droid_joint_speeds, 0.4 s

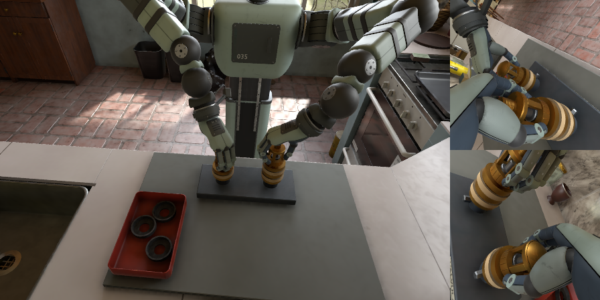R joints 133 25 42 115 26 4 -40, 500 -70 108, 0 0 -100, 81 59 0, 35, tips 12 18 104, 18 66 105, 3 65 105, -11 59 102. L joints 121 29 55 91 30 -41 -101, 501 65 135, 0 0 -100, 6 100 0, 34, tips 14 -18 104, 18 -65 105, 4 -65 106, -10 -59 102. Torso joints 781. Base. Camera 994 -29 610, -73 -5 -69, -8 100 1

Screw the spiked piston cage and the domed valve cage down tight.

[0.02, -0.69, 0.23, -0.06, 1.06, 0.10, 2.17, 0.75, -0.005, -0.025, 0.008, 0.002, 0.014, 0.003, -0.001, 0.010, 0.003, 0.000, 0.000, 0.000, -0.02, -0.76, -0.63, -0.86, -0.38, -1.36, -1.22, 0.76, 0.001, 0.022, 0.007, 0.001, -0.016, 0.004, -0.001, -0.012, 0.005, 0.000, 0.000, 0.000, -0.002, 0.000, 0.000, 0.000]
